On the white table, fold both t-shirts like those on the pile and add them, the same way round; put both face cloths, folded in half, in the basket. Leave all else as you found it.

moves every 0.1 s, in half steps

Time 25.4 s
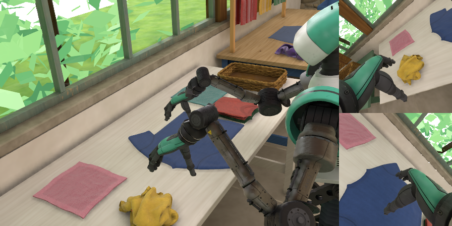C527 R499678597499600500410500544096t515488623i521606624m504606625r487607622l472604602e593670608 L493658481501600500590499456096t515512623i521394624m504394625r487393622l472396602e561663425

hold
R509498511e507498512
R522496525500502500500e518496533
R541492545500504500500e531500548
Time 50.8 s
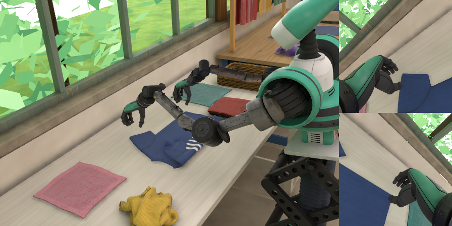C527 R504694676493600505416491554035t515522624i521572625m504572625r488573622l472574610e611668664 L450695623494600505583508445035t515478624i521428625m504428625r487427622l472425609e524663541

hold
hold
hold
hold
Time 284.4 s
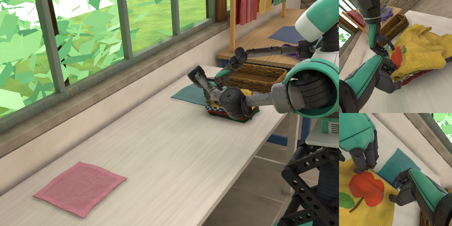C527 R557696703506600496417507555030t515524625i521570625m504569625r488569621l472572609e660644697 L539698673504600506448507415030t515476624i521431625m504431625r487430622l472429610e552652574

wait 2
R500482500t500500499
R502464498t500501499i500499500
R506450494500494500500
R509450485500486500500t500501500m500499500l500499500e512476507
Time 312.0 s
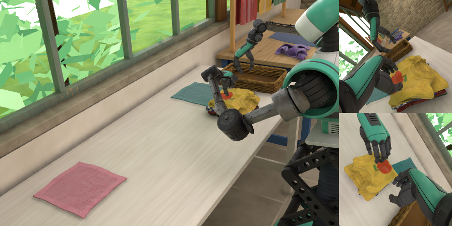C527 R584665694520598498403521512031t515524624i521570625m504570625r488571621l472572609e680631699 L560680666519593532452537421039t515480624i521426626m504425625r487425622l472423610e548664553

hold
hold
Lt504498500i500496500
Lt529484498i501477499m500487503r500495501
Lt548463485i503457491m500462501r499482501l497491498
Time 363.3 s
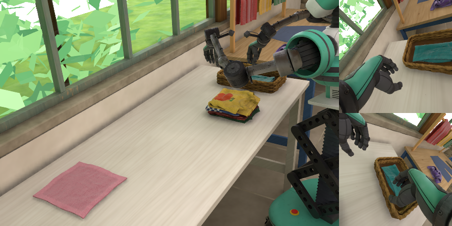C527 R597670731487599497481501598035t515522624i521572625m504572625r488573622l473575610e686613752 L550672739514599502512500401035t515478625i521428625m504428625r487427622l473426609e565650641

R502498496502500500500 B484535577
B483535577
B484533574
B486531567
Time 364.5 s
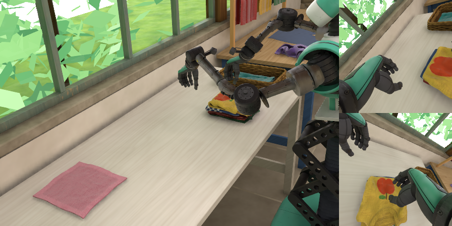C527 R563670675488599493450500587035t515522624i521572625m504572625r488573622l473575610e638613720 L517672666512599506544500410035t515478625i521428625m504428625r487427622l473426609e563650574

B501520500
B501524500
B501528500
B502532499
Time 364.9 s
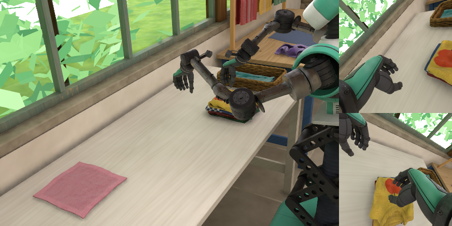C527 R557670666488599493450500587035t515522624i521572625m504572625r488573622l473575610e632613712 L510672657512599506544500410035t515478625i521428625m504428625r487427622l473426609e558650566

B502536499
B502540500
B501544500
B502548500
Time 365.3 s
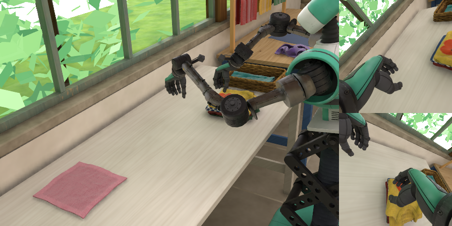C527 R547670652488599493450500587035t515522624i521572625m504572625r488573622l473575610e623613699 L501672644512599506544500410035t515478625i521428625m504428625r487427622l473426609e549650553

B502551499
B503554499
B502556499
B502559500
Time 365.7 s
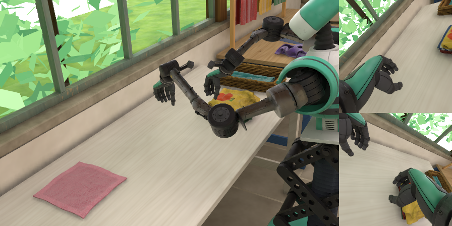C527 R535670634488599493450500587035t515522624i521572625m504572625r488573622l473575610e611613682 L488672626512599506543500410035t515478625i521428625m504428625r487427622l473426609e536650536

B502562500
B503564499
B503565499
B503566499
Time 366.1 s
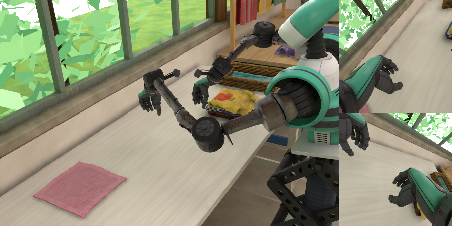C527 R520670613488599493450500587035t515522624i521572625m504572625r488573622l473575610e596613661 L473672604512599506543500410035t515478625i521428625m504428625r487427622l473426609e521650515

B503568499
B503568499
B503569500
B503569500
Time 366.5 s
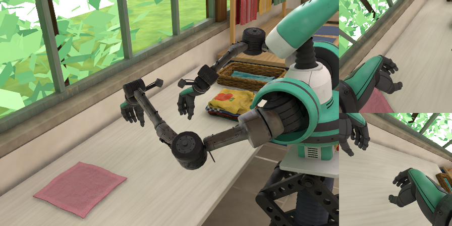C527 R504670590488599493450500587035t515522624i521572625m504572625r488573622l473575610e581613638 L457672582512599506543500410035t515478625i521428625m504428625r487427622l473426609e505650492

B503569499
B503568499
B503567499
B503566500
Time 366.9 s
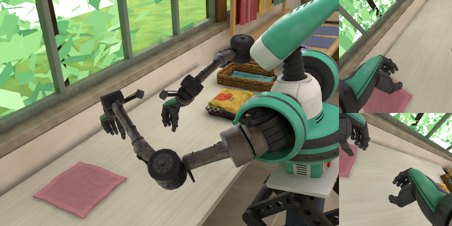C527 R488670568488599493451500587035t515522624i521572625m504572625r488573622l473575610e564613615 L441672559512599506543500410035t515478625i521428625m504428625r487427622l473426609e489650470

B502565499
B502563499
B503561499
B503558500
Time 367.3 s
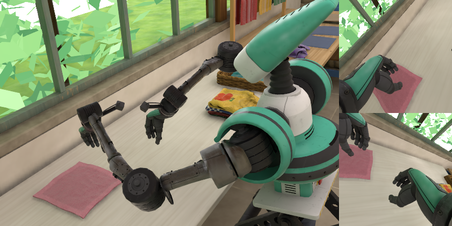C527 R475670549488599493451500587035t515522624i521572625m504572625r488573622l473575610e550613594 L428672541512599506543500410035t515478625i521428625m504428625r487427622l473426609e474650449

B502556500
B502553500
R502498500 B502550499
B502546499
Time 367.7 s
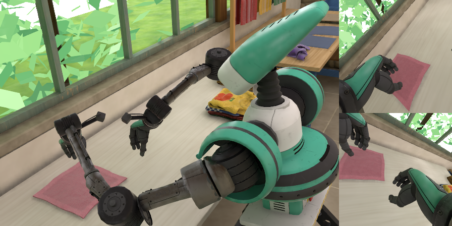C527 R462670531488599493451500587035t515522624i521572625m504572625r488573622l473575610e537613576 L415672523512599506543500410035t515478625i521428625m504428625r487427622l473426609e461650431

B502542499
B502539500
B502535500
B501531500
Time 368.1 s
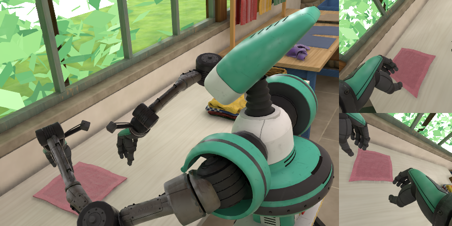C527 R451670517488599493451500587035t515522624i521572625m504572625r488573622l473575610e527613563 L404672509512599506542500409035t515478625i521428625m504428625r487427622l473426609e451650418

B501526500
B501522500
B501518500
B500513499
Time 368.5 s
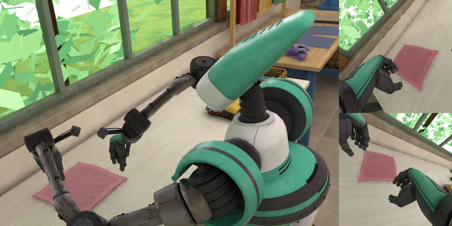C527 R446670510488599493451500587035t515522624i521572625m504572625r488573622l473575610e522613555 L399672502512599506542500409035t515478625i521428625m504428625r487427622l473426609e446650410

B500508500
hold
hold
hold
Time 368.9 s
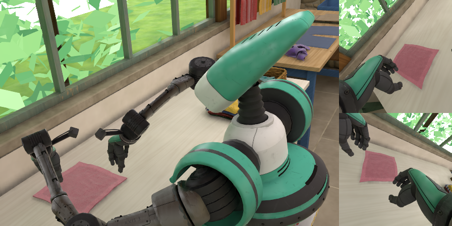C527 R446670509488599493451500587035t515522624i521572625m504572625r488573622l473575610e521613553 L399672501512599506542500409035t515478625i521428625m504428625r487427622l473426609e444650408

hold
hold
hold
R495500522t500499500i500501500 L495502516500498500500t500501500m500499500r500499500l500499500
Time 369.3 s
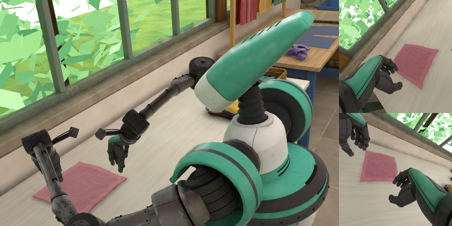C527 R446670509488599493451500587035t515522624i521572625m504572625r488573622l473575610e521613553 L399672501512599506543500410035t515478625i521428625m504428625r487427622l473426609e444650408

R487500545m500501500r500501500l499501500 L490504533500496500500t500502500i500499500m500498500r500498500l500498500
R479504573 L487508551500494500500
R475506587t500499500i500501500m500501500r500501500l500501500 L484512559500492500500t500502500i500498500l500498500
R472508590500498500500 L485514553500488500500m500499500
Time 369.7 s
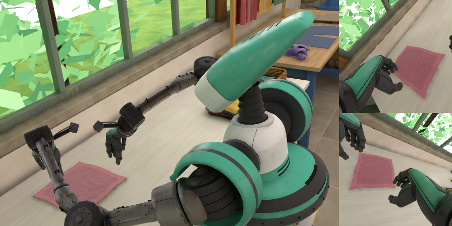C527 R441671524488599493451500587037t514521624i521573625m504573625r488574622l473576610e525615558 L396674511513599506547500412039t515480625i521426625m504426625r487425622l473423609e444649417

R471508586t501498500i500501500m500501500r500501500l500501500e523504521 L485512543500486500500
R469510580 L488512531502482502500
R467510576500498502500i500501500m500501500r500501500l500501500 L490512527502478502500r500499500
R468514570500492500500 L493514524500476500500
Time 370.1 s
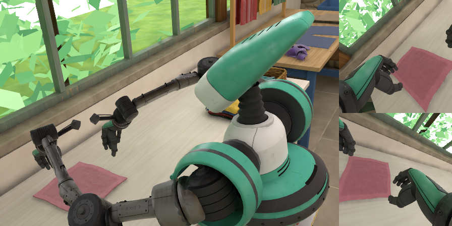C527 R435673540488599493449500586040t515519624i521574625m504574625r488575622l473576610e529617562 L393677518511599508558500419040t515481625i521426625m504425625r487425622l473423609e445649424

R464512566500486500500 L493514524500476500500
R464514562500478502500 L493514520500476500500
R464518560500470502500t500499500m500501500r500501500l500501500e507512508 L493514518500476500500
R462522556502466502500 L495514516500476500500
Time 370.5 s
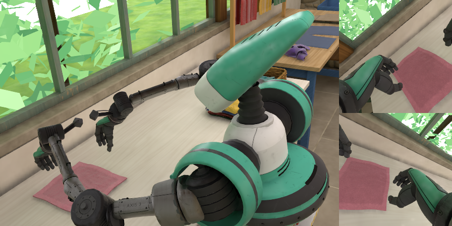C527 R427677553490599491435501576041t515519624i521574625m504575625r488575622l473577610e531620564 L392680522510599510571500430040t515481625i521426625m504425625r487425622l473423609e446649428

R463524554500466502500i500501500 L497514514500476500500
R461528550500466500500 L497514510500478500500
R461528544500468500500 L498514508500478500500t500501500i500499500m500499500l499499500
R468522530500474502500 L498512504500482500500
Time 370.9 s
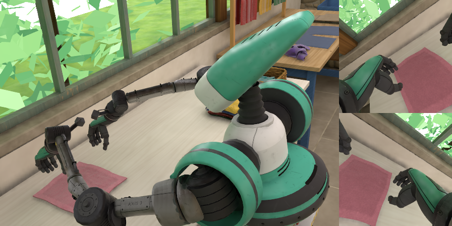C527 R421682562492599489421501561042t515519624i521575625m504575625r488576622l473578610e529625563 L391683524509599511580500441040t515481625i521425625m504425625r487425622l473423609e447650430

R479516521500482502500 L500508500500486500500
R487508509500490502500 L502502500
L502500500
hold
hold
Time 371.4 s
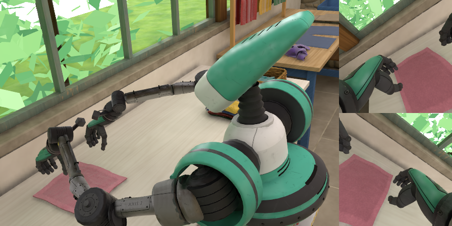C527 R418684565492599488416500554042t515519624i521575625m504575625r488576622l473578610e527628561 L391684524508599512584500446042t515482625i521425625m504425625r487425622l472422609e447651431

R496512494 L498512494500500502500
R491524485502498502500t500499500m500501500r500501500l500501500 L495528488502498502500r500499500
R485542479 L491546483502498504500
R481550477504498504500i500501500e483518483 L489556481504498504500t500501500i500499500m500499500l500499500
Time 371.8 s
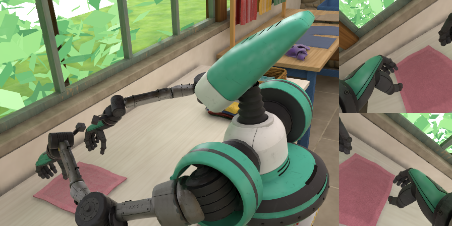C527 R416689563491599489415499553042t515518624i521575625m504576625r488576622l473578610e526630560 L390689523506599512584502446042t515482625i521425625m504424625r487424622l472422609e447654429

R485558481504498504500 L491562483504498504500
R489558483504496506500 L495564488504496504500e507522482
R495560490 L498564494
R496560494 L500562500
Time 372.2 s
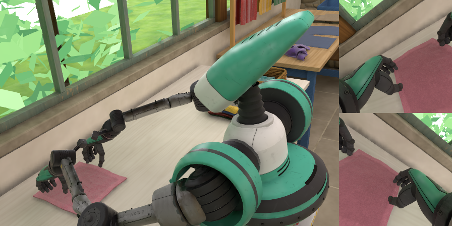C527 R413701560489599491415495552043t515518624i521576625m504576625r488577622l473578610e523635557 L389702520503599515585505448043t514482625i521424625m504424625r487424622l472421609e449658425

R498550496 L502552502
R500534498 L502534502
R500516500 L502518502
hold
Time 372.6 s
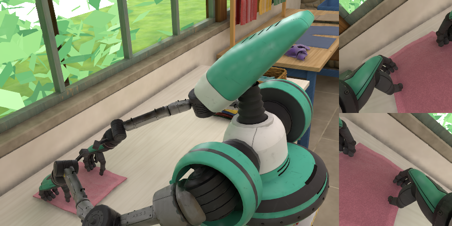C527 R413709559489599491415495552043t515518624i521576625m504576625r488577622l473578610e522639555 L389710520503599514585505448043t514482625i521424625m504424625r487424622l472421609e451661426

hold
hold
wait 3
L500496500
hold
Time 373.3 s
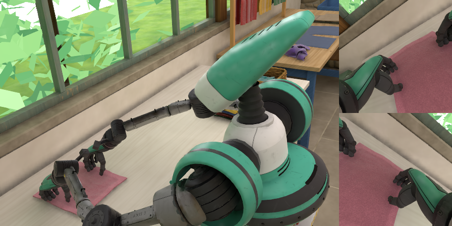C527 R413709559488599491415495552043t515518624i521576625m504576625r488577622l473578610e522639554 L389710521503599515585505448043t514482625i521424625m504424625r487424622l472421609e451661427

L500498500
hold
hold
R502506500 L500506500
R502512500 L500512500
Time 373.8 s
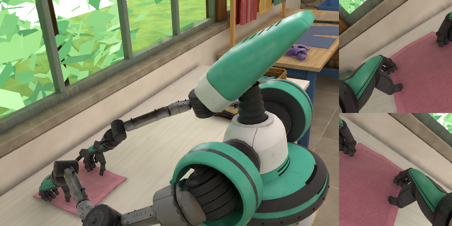C527 R413709560489599491415495552043t515518624i521576625m504576625r488577622l473578610e522640554 L389711521503599515585505448043t514482625i521424625m504424625r487424622l472421609e451661427

hold
L500504498
R500500498
Rt500499500
hold
R500502500 L500502500
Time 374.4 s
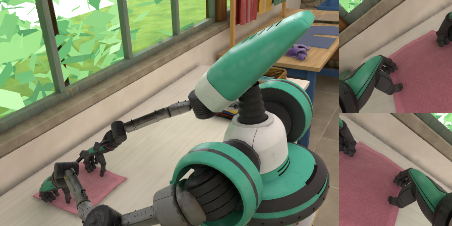C527 R413710559489599491415495552043t515518624i521576625m504576625r488577622l473578610e522640554 L389712520503599515585505448043t515482625i521424625m504424625r487424622l472421609e451662427

R500504500 L500504500
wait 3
Rm501501500 Lt501501500
L500502500
hold
Rt500499501m500500501
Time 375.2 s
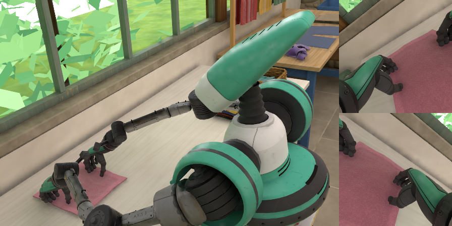C527 R413710559488599491415495552043t515518625i521576625m505576625r488577622l473578610e522640554 L389712520503599514585505448043t515482624i521424625m504424625r487424622l472421609e451662427

hold
hold
Rt500498500
L500504502
L500506502
L500506500
Rm499501500
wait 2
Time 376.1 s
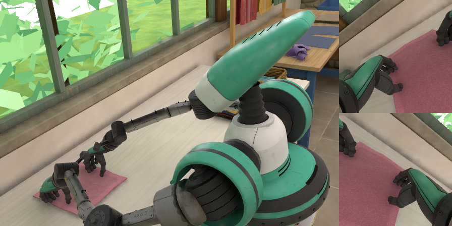C527 R413710559488599491415495552043t515518625i521576625m504576626r488577622l473578610e522640554 L389712520503599515585505448043t515482624i521424625m504423625r487424622l472421609e451662427

Rt500502500i500499500m500499500r500495500l500496500 Lt500498500i499501500r500504500l500504500
Rt500507499i500497500m500498499r500494500l500494500 Lt501493499i499504500m500502500r500505500l500506500
Rt501511498i499495499m500496499 Lt501487498i500507499m500503499
Rt501511498i499495499r500497500 Lt501486498i500507499m500504499r500503500
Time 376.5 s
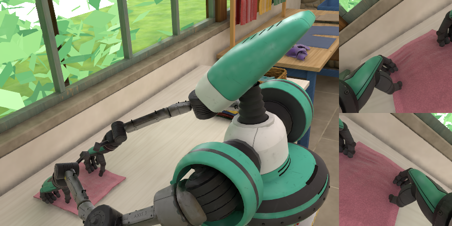C527 R413710559488599491415495552033t516525623i521572625m504574625r488571622l473573610e522640554 L389713520503599514585505448031t516474623i521429625m504425625r487428622l472427609e451662427

Rt501513497i500493499m500495499r500498500l499498500 Lt501485497i500508499m500506499r500503500l500502500
Rt500509498r500497500l499497500 Lt500491498r500504500l500503500
R500502500t500509498i500494499m500495499r500497500l500497500 Lm500505500r500504500l500504500
Rm500495500r500497500l500497500 Lt500499500i500503499m500504500r500505500l500505500
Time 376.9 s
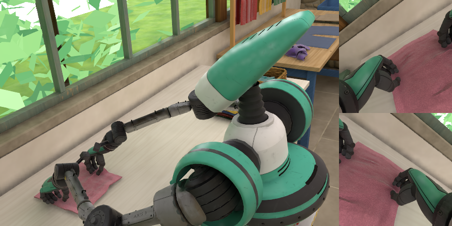C527 R413710559488599491415495552017t516536621i521565624m504570624r488568622l472570610e522641554 L389713521503599515585505448015t516463621i521435624m504431624r487432622l472430609e451662427

Rt500506499i500495499m500495500r500497500l500497500 Lt500499501i500502500l500504500
Rt500505499m500496500r500497500l500497500 Li500502500m500503500r500503500l500503500
Rt500507498i500495499m500495499r500497500l500497500 Lt500496499i500503500m500503500r500503500l500503500
Rt500506498i500495499m500495499r500497500l500497500 Lt500493498i500505499m500504500r500503500l500503500
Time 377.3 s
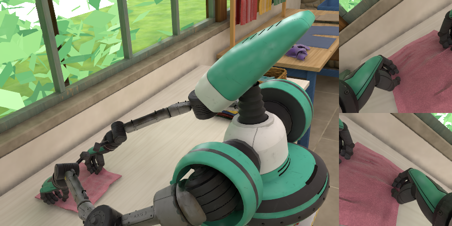C527 R413710559488599491415495552006t516542620i521561623m504565624r488564622l472566610e522641554 L389713521503599515585505448010t516461621i521438624m504434624r487436622l472435609e451662427

Rt501508497i500494499m500495499r500497500l500497500 Lt500492498i500506499m500505500r500503500l500503500
Rt501509497i500494499m501495499 Lt501492498i500506499r500503500
Rt501512496i499492498m501494499r500498500l500498500 Lt501491497i500506499m500505499r500503500l500502500
Rt501514494i499491497m500493498r500498500l500498500 Lt501492497i500506499m500505499r500504500l500503500
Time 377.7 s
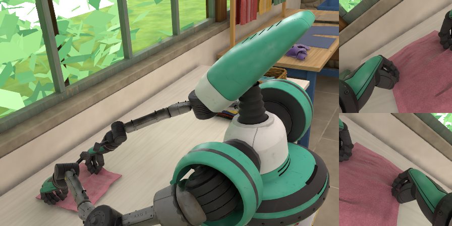C527 R413710559488599491415495552003t517543620i521560624m504563624r488561622l473564610e522641554 L389713521503599515585505448000t517454620i521443623m504439624r487439622l472437609e451662427

Rt501515494i499490497r500497500l500497500 Lt501490496i499507498m500506499l500503500
Rt502515493i500489496m500493498 Lt501488495i499510497m500505499r500503500l500503500
Rt502516493r500498500l500498500 Lt499512505i500498501m500498502r500502500l500502500
Ri500488496m501492498r500498500l500498500 Lt499509505i501501501m500501502r500505500l500506500
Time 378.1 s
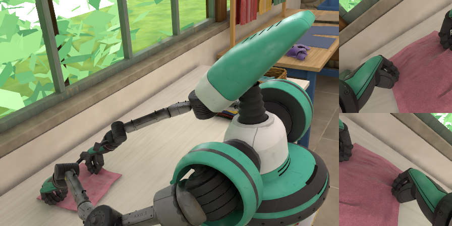C527 R413710559488599491415495552002t516544621i521560624m504562624r488558621l473560610e522640554 L389713520503599515585505448000t515456622i521443625m504443624r487444622l472441609e451662427

Lt500507504i500502501r500505500
Rt502517492 Lt500500502i500503501m500503502r500505500l500506500
Ri499487496m500492497r500499500l500499500 L500504500t500498501i500505500m500504501r500505500l500506500
Lt500497501i500506500m500504501r500505500
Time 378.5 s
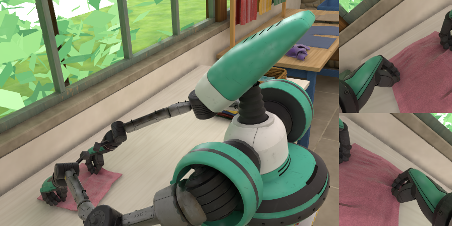C527 R413710559488599491415495552001t516543621i521559624m505561625r488557621l473559610e522640554 L389712521503599515585505448000t515458625i521446626m504447625r487450622l472449610e451662427

Rm500492497r500499500l500499500 Lt500495500i500506499m500505500
Rt502518491i500486495m500491497r500499500l500498500 Li500507498m500505500
Rr500499500 Lt501492497m500502499
Rt502519491 Lt502480492i498512496m500504498
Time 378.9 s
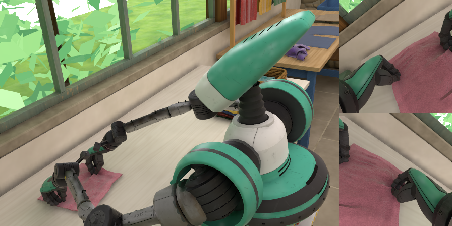C527 R413710559488599491415495552001t517543621i522558625m504560625r488556621l473557610e522640554 L389712521503599515585505448000t515457625i522448626m504451625r487453622l472451609e451662427

Rr500499500 Lt504470486i497518493m501506496
Rm500491497 Lt504469485i498519492m501507496
hold
Rt502520491r500499500l500499500
Ri498486495
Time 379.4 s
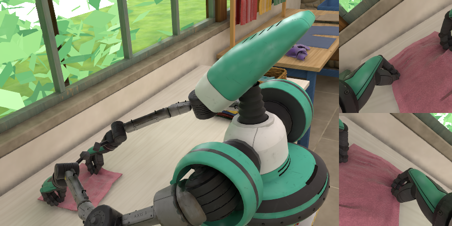C527 R413710559488599491415495552001t517544621i521559625m504560625r488554622l473556610e521640554 L389713521503599515585505448000t513454624i520449626m505451624r487453622l472451609e451662427

hold
Rt502520490i499485494m501490496r500499500
Rt502521490l500499500
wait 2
Ri498484494r500499500 L500496500
L502490498500500500500t505472486
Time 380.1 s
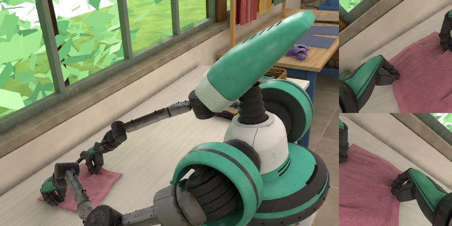C527 R413710559488599491415495552001t517544622i521559625m505560625r488553622l473555610e522640554 L389712521503599514585505448000t513454624i520449626m505451625r487453622l472451609e451662427

L504484496502500502500t504482491i500510496m500502498r500496500l499497500
Rm500490496 L510482493504500504500t503494497i500506498m500500499l500496500
L517486491502500504500t502509500i501494500m500493500r501494499l499488501
Rl500499500 L521492485t501505501i500498500m500497501r500496500l500496500
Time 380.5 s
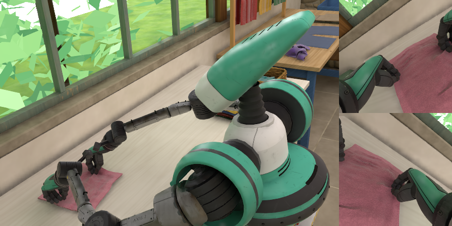C527 R413710559488599491415495552000t516543622i521558625m504559625r488553622l473555610e522640554 L391709519500599516585508448000t514458624i521447626m504447624r488448621l472443610e451663423

L523498485t501509501i500499498m500492502r500492500l500494500
L519502485t500511501i500490500m500490501r500492500l501493499
L512506493t500515500i500489500m500486500r500489500l500486500
L504508496t500517500i500485501m500484500r500486500l501487500
